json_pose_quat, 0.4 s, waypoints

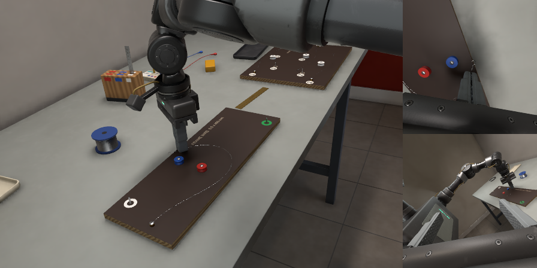R 345 -264 1177, 12 99 -7, 91 -14 -40, 110. L 660 257 850, 0 -1 -100, 92 -38 0, 1. Base. Camera 165 664 1253, 62 -59 -51, -72 -68 -9
{"right": {"position": [0.345, -0.264, 1.177], "rotation": [0.548, -0.634, -0.364, -0.406], "gripper": 0.110}, "left": {"position": [0.660, 0.257, 0.850], "rotation": [0.002, 0.831, 0.556, -0.003], "gripper": 0.001}, "base": [0.000, 0.000, 0.000]}

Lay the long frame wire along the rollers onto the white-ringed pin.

{"left": {"position": [0.662, 0.314, 0.850], "rotation": [0.000, 0.651, 0.759, -0.001], "gripper": 0.004}}
